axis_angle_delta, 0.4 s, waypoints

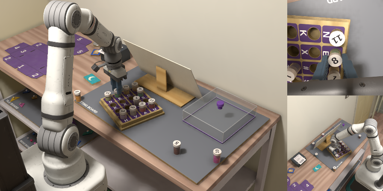R 469 155 74, 0 0 -100, 16 99 0, 28. Base. Camera -397 -885 996, 57 58 -58, 68 -73 -5

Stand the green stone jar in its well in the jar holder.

position: 0.0 0.0 0.0; gripper: 4.3
base: 0.0 0.0 0.0
